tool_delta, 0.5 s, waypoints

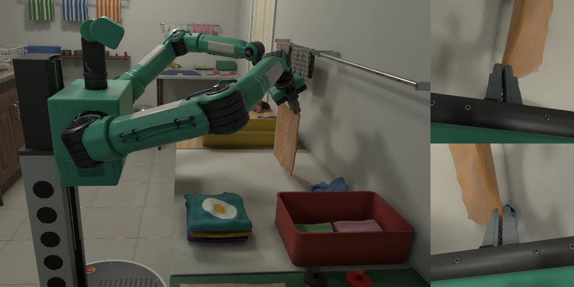R 292 307 1212, 47 79 39, 84 -54 8, 3. L 271 307 1423, 53 80 -28, -84 54 -8, 3. Base. Camera 610, 1 34 94, 100 -3 0

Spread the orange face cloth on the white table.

R488479520499501500501 L492520521501500500501 B500500500
